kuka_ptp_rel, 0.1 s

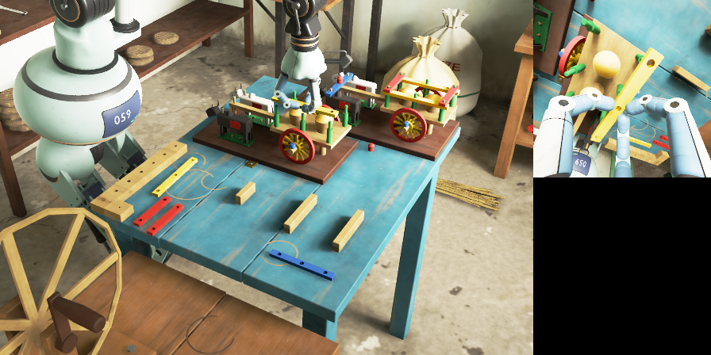R joints -2 33 79 0 58 93, 562 25 151, 0 0 -100, -1 -100 0, 15, tips 0 -20 132, 10 8 131, -11 8 131. Torso joints 224. Base. Camera 1123 -1082 849, -41 70 -58, 86 51 -1

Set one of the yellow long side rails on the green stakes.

GRIP(0.2)
